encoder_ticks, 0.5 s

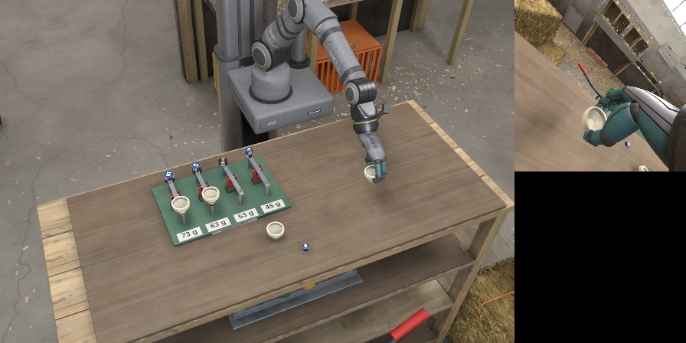R joints -21 27 -17 87 -1 30 15, 608 64 136, 1 2 -100, 99 -11 1, 38, tips 13 14 104, 20 65 105, 5 66 105. Torso joints 532. Base. Camera 1426 -585 1160, -65 25 -72, 37 93 -1
1815,2353,1857,3039,2042,2394,2222,38,13,14,104,20,65,105,5,66,105,532,0,0,2048

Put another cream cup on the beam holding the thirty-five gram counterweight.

2102,2208,1950,3222,2239,2352,1845,23,14,26,102,20,60,104,5,60,104,532,0,0,2048
